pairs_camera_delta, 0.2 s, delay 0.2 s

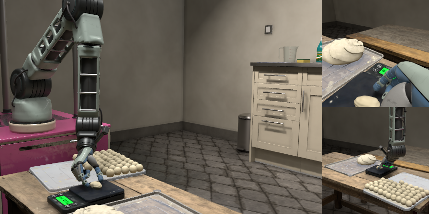R -207 229 1068, 51 83 -24, -56 11 -82, 29, tips 12 11 104, 13 68 105, 5 37 63, -8 34 55, -18 33 50. Camera 921, 1 -99 -13

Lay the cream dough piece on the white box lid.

position x=+2 y=+6 z=-2 grip=-2 thumb thumb_x=+0 thumb_y=+4 thumb_z=+0 index index_x=+0 index_y=-4 index_z=+0 middle middle_x=+0 middle_y=+0 middle_z=+0 ring ring_x=+0 ring_y=+0 ring_z=+0 little little_x=+0 little_y=+0 little_z=+0
